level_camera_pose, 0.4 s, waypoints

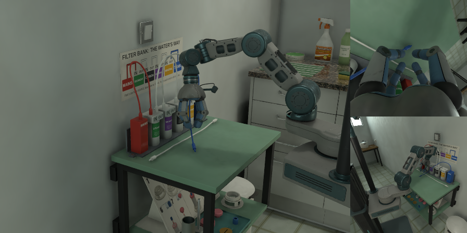R 74 617 1617, 5 94 -33, -57 -24 -78, 31, tips 0 -25 158, 25 0 157, 0 25 158, -25 0 158. Camera 719, 0 34 94, 100 -1 0
R519654654505594467443476422031t500500500i500500500m500500500r500500500

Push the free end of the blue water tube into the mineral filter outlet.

R520673648506596471442480421031t500499500
